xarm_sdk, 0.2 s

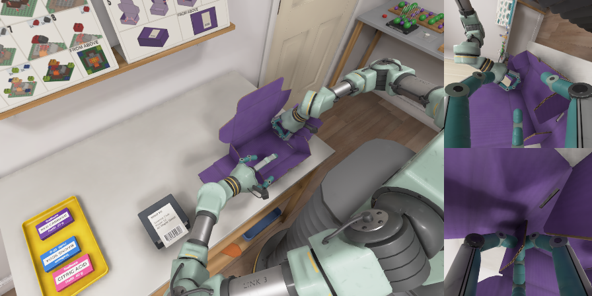R 502 -116 834, 39 1 -92, -1 100 0, 0, tips 0 -9 132, 6 5 132, -5 5 132. L 379 95 919, 6 -97 -25, -72 13 -68, 86, tips 0 51 147, 45 -25 147, -44 -26 146. Base. Camera 115 497 1624, 46 -37 -80, -60 -80 2
right.set_servo_cartesian([502.3, -116.4, 833.9, 179.9, 23.2, -179.5])
right.set_gripper_position(1)
right.move_thumb(0.0, -9.4, 131.7)
right.move_index(5.7, 5.4, 132.0)
right.move_middle(-4.6, 5.2, 132.2)
left.set_servo_cartesian([378.9, 95.5, 919.1, -110.0, -43.9, -162.4])
left.set_gripper_position(514)
left.move_thumb(0.0, 50.7, 147.1)
left.move_index(44.5, -25.2, 146.9)
left.move_middle(-44.2, -25.6, 146.5)
base.move(0.0, 0.0, 0.0)

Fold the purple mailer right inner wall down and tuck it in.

right.set_servo_cartesian([501.4, -117.0, 829.6, 180.0, 22.8, -179.5])
right.set_gripper_position(44)
right.move_thumb(0.0, 5.6, 120.8)
right.move_index(-11.8, -6.6, 113.7)
right.move_middle(14.6, -7.9, 112.7)
left.set_servo_cartesian([395.4, 95.0, 906.9, -109.1, -44.8, -162.5])
left.set_gripper_position(516)
left.move_index(44.5, -25.1, 147.0)
left.move_middle(-44.5, -25.0, 147.0)
